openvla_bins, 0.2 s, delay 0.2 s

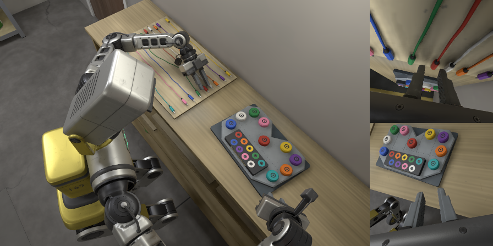R 250 214 739, 18 -9 98, 89 44 -12, 24. L 81 -162 1135, 47 83 30, 78 -55 31, 24. Base. Camera 928, -1 -51 -86

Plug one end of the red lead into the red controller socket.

128 128 128 128 128 128 55 128 130 131 128 128 128 55 128 128 128
